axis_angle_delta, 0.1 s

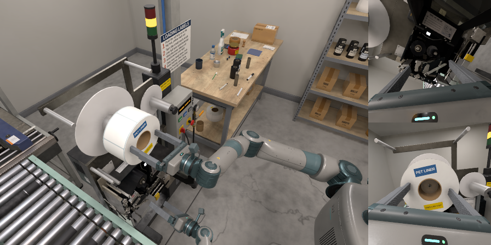R 857 37 1433, 98 -22 3, -20 -95 -25, 128. L 824 72 1019, 95 -30 -7, -23 -53 -82, 128. Base. Camera 541 501 2043, 25 -68 -69, -94 -34 0

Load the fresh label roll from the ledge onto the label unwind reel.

right position: 4.6 -1.1 0.0; rotation: 0.92 -0.38 0.12 1.1
left position: 0.0 0.0 0.0; rotation: 0.84 0.51 -0.19 0.1
base: 0.0 0.0 0.0
